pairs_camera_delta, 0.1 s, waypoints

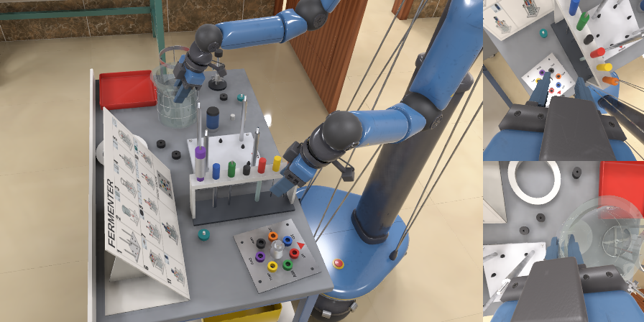R -194 -199 1301, -47 60 65, -35 -80 48, 19. L 95 48 989, -44 48 76, 44 -62 65, 50. Base. Camera 959, 7 -69 -72

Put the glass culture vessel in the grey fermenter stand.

R: position x=+29 y=-46 z=-84 rotation rx=+0.8 ry=-0.5 rz=+0.8 grip=-19 | L: position x=+2 y=-1 z=-1 rotation rx=+0.1 ry=-0.2 rz=+0.0 | base forward=+0 left=+0 turn_left=+0.0
